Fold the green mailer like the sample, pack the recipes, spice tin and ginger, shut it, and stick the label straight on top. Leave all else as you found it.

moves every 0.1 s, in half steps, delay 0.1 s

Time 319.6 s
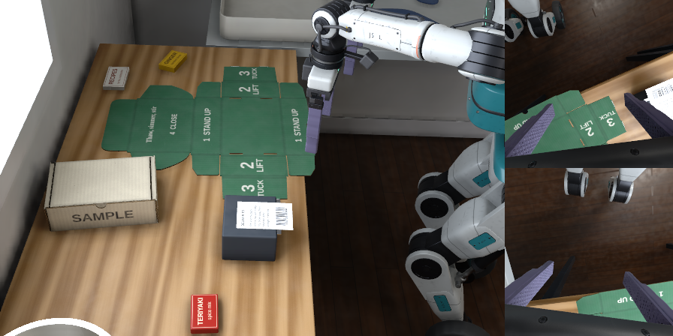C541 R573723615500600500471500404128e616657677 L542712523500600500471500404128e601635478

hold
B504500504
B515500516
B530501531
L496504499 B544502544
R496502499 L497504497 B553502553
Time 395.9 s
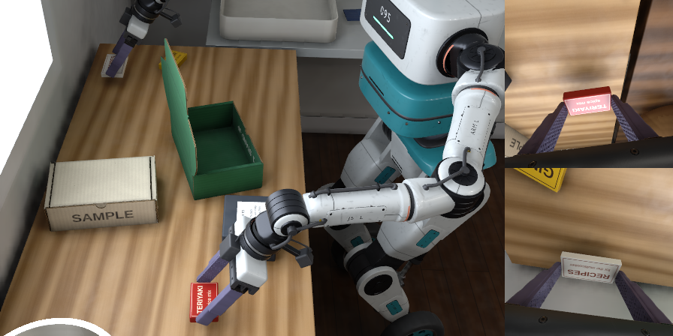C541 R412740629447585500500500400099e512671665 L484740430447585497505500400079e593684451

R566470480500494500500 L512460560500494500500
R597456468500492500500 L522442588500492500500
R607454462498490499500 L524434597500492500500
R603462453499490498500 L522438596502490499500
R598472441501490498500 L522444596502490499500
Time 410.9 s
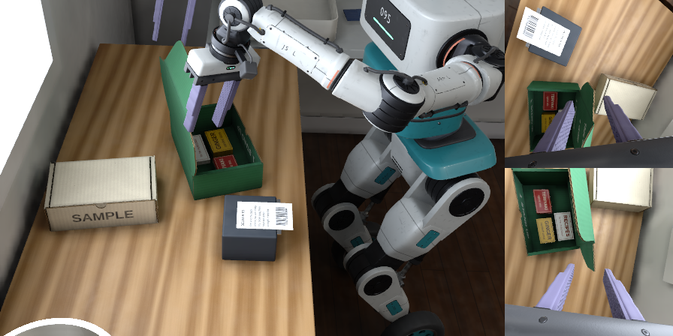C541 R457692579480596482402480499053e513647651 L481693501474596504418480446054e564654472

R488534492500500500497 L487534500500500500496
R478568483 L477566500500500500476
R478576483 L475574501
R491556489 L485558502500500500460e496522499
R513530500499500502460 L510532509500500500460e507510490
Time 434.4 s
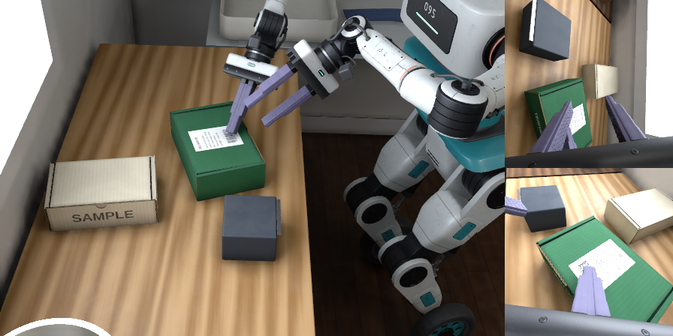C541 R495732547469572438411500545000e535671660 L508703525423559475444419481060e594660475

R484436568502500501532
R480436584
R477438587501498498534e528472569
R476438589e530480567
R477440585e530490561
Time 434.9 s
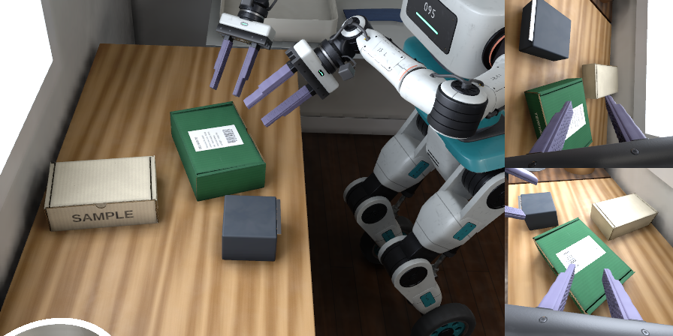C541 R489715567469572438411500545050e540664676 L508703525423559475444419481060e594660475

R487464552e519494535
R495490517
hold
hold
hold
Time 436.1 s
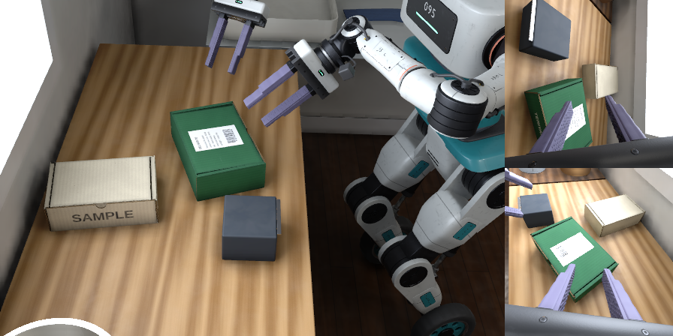C541 R487708576469572438410500545050e544662683 L508703525423559475444419481060e594660475

hold
hold
hold
hold
hold
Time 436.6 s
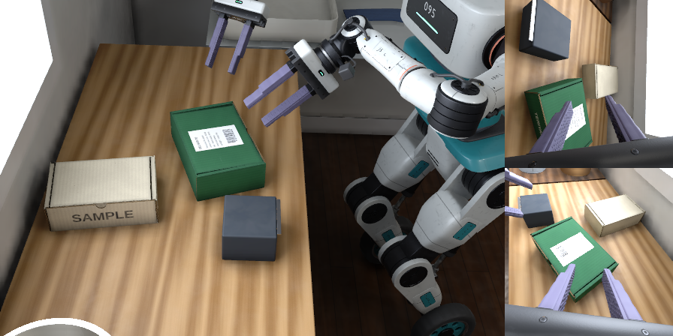C541 R487708576469572438410500545050e544662683 L508703525423559475444419481060e594660475

done
